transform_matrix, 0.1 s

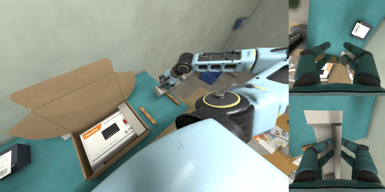R 369 -420 180, 38 -3 -92, 92 -5 39, 10, tips 19 -14 130, 19 12 130, -19 12 129, -19 -14 130. L 331 424 301, 17 0 -98, 93 34 16, 30, tips 19 23 131, 19 -23 131, -19 -23 131, -19 24 131. Base. Head -38 54. Camera 108 -46 642, 46 -37 -81, -62 -78 0
right matrix: 0.055 0.921 0.385 0.369 0.998 -0.047 -0.029 -0.420 -0.008 0.386 -0.923 0.180; gripper: 0.010; thumb: 0.019 -0.014 0.130; index: 0.019 0.012 0.130; middle: -0.019 0.012 0.129; ring: -0.019 -0.014 0.130
left matrix: -0.335 0.926 0.173 0.331 0.941 0.340 0.002 0.424 -0.057 0.164 -0.985 0.301; gripper: 0.030; thumb: 0.019 0.023 0.131; index: 0.019 -0.023 0.131; middle: -0.019 -0.023 0.131; ring: -0.019 0.024 0.131
base: 0.000 0.000 0.000
head: -0.670 0.942

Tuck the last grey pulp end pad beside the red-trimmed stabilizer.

right matrix: 0.054 0.926 0.373 0.323 0.999 -0.050 -0.020 -0.418 0.001 0.374 -0.927 0.181; gripper: 0.000; thumb: 0.019 0.001 0.123; index: 0.019 -0.008 0.121; middle: -0.019 -0.006 0.121; ring: -0.019 0.008 0.120
left matrix: -0.335 0.926 0.174 0.330 0.941 0.339 0.003 0.424 -0.056 0.165 -0.985 0.301; index: 0.019 -0.023 0.130
